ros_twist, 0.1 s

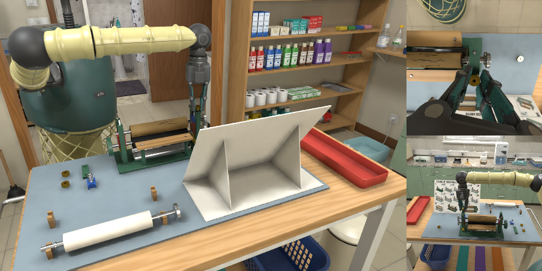R 782 26 1066, -1 -1 -100, 71 70 -1, 20. Base. Camera 1389 -724 1439, -54 70 -46, 79 61 0

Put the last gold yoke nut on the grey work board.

twist: {linear: {x: 0.000, y: 0.000, z: 0.000}, angular: {x: -0.03, y: -0.02, z: 1.93}}
gripper: {position: 0.018}
cmd_vel: {linear: {x: 0.000, y: 0.000}, angular: {z: 0.00}}
